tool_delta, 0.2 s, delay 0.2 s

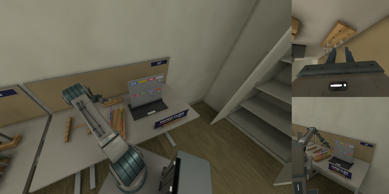R -415 695 711, 28 70 66, -90 -6 44, 28. Base. Head -69 43. Camera 787, 0 68 73, 100 0 0

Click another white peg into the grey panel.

R499506522497495489500 B500500500 E501500
